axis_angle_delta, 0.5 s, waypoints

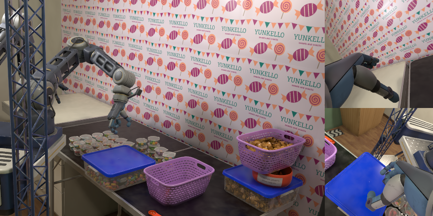R 250 -476 197, -2 -42 -91, -72 64 -28, 33, tips 12 8 92, 13 71 92, 6 37 62, -8 34 55. L 719 -58 196, 44 -49 -75, -82 11 -56, 81, tips 13 11 103, 18 -89 104, 3 -89 105, -11 -90 102. Camera -1113 -718 688, 96 6 -27, 8 -99 7

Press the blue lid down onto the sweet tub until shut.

done
